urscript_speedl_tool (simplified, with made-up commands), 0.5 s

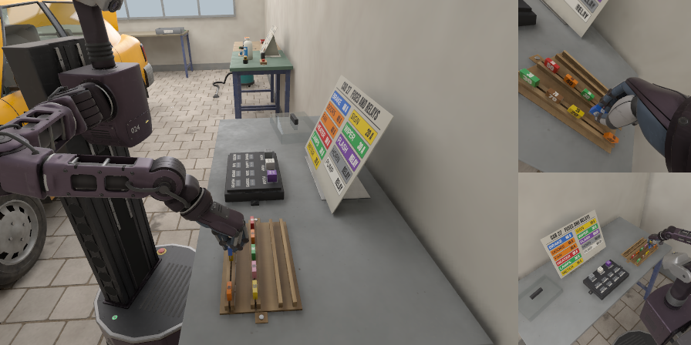R -69 443 451, 0 100 0, 100 0 5, 4, tips 13 31 104, 20 48 105, 5 48 105, -8 33 50, -18 33 46. Base. Camera 526, -1 51 86, 100 2 0

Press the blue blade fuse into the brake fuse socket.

speedl(in_tool([0.215, 0.028, -0.041, 0.00, 0.00, 0.00]), a=5)
rq_move(255)
set_thumb([0.000, 0.000, 0.000])
set_index([0.000, 0.000, 0.000])
set_middle([0.000, 0.000, 0.000])
set_ring([0.000, 0.001, -0.003])
set_little([-0.001, 0.002, -0.002])
set_base([0.000, 0.000, 0.000])
